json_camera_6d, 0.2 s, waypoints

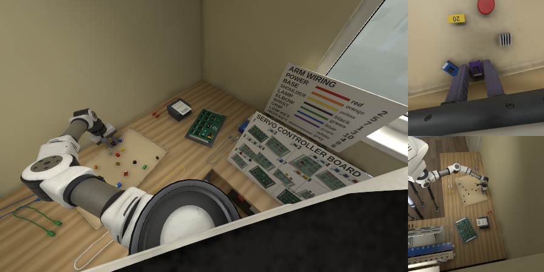R -522 44 784, 0 57 82, -59 66 -46, 24. Base. Head -15 55. Camera 689, 0 -57 -82
{"arm": {"position": [-0.522, 0.044, 0.784], "rotation": [0.810, 0.479, -0.337, -0.586, 0.665, -0.463], "gripper": 0.024}, "base": [0.000, 0.000, 0.000], "head": [-0.262, 0.959]}

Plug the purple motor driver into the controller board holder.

{"arm": {"position": [-0.522, 0.044, 0.783], "rotation": [0.810, 0.483, -0.332, -0.586, 0.662, -0.467], "gripper": 0.000}, "base": [0.000, 0.000, 0.000], "head": [-0.262, 0.958]}
